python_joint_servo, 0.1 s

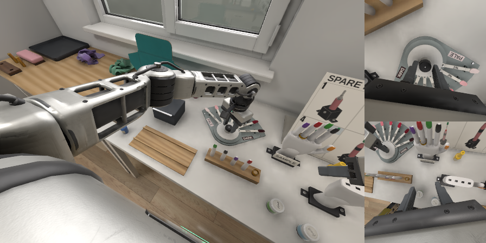R joints 49 73 -49 138 69 -83 43, 366 -240 210, 35 12 -93, 31 -95 0, 50. L joints 72 1 -92 49 -102 77 -166, 531 10 51, 0 0 -100, 59 81 0, 38. Torso joints 464. Base. Head 26 50. Camera 109 33 532, 57 28 -77, 43 -90 0
right.servo_j([0.857, 1.274, -0.860, 2.411, 1.199, -1.442, 0.742])
right.gripper.move(0.050)
left.servo_j([1.264, 0.026, -1.597, 0.861, -1.788, 1.347, -2.904])
left.gripper.move(0.038)
torso.move(0.464)
base.move(0.000, 0.000, 0.000)
head.move(0.449, 0.881)

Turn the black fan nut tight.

left.servo_j([1.263, 0.026, -1.596, 0.861, -1.789, 1.348, -2.869])
left.gripper.move(0.052)
head.move(0.447, 0.881)
